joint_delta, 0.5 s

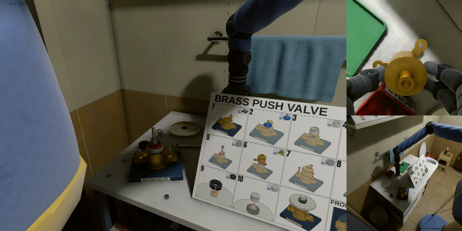R joints 88 27 -120 81 -59 3 17, 845 -196 868, 0 0 -100, -61 79 0, 58, tips 0 -40 176, 15 40 178, -15 40 178. Torso joints 877. Camera 69 -281 1276, 84 36 -42, 37 -93 -4

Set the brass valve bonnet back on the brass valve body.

R511507511518483501526485t500525494i500480496m500480496
